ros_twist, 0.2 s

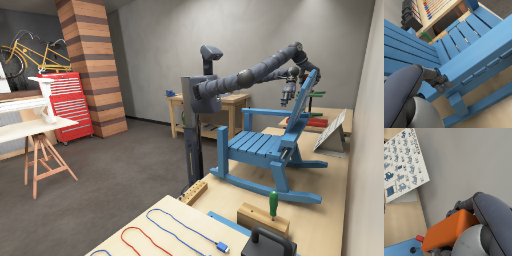R 673 -119 529, 0 0 -100, 87 50 0, 37, tips 19 20 124, 20 71 125, 5 73 125, -13 64 121, -28 67 109. L 577 0 399, 0 0 -100, 25 97 0, 73, tips 15 -3 125, 24 -91 126, 7 -91 126, -10 -40 65, -21 -39 60. Base. Camera 494 -1383 664, -39 87 -30, 92 38 -7

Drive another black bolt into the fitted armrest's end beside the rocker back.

right_twist: {linear: {x: 0.000, y: -0.001, z: -0.002}, angular: {x: 0.00, y: 0.00, z: 0.00}}
right_gripper: {position: 0.022}
right_thumb: {thumb_x: 0.000, thumb_y: 0.000, thumb_z: 0.000}
right_index: {index_x: 0.000, index_y: 0.000, index_z: 0.000}
right_middle: {middle_x: 0.000, middle_y: 0.000, middle_z: 0.000}
right_ring: {ring_x: 0.000, ring_y: 0.000, ring_z: 0.000}
right_little: {little_x: 0.000, little_y: 0.000, little_z: 0.000}
left_twist: {linear: {x: 0.000, y: 0.000, z: 0.000}, angular: {x: 0.00, y: 0.00, z: 0.00}}
left_gripper: {position: 0.074}
left_thumb: {thumb_x: 0.000, thumb_y: 0.000, thumb_z: 0.000}
left_index: {index_x: 0.000, index_y: 0.000, index_z: 0.000}
left_middle: {middle_x: 0.000, middle_y: 0.000, middle_z: 0.000}
left_ring: {ring_x: 0.000, ring_y: 0.000, ring_z: 0.000}
left_little: {little_x: 0.000, little_y: 0.000, little_z: 0.000}
cmd_vel: {linear: {x: 0.000, y: 0.000}, angular: {z: 0.00}}
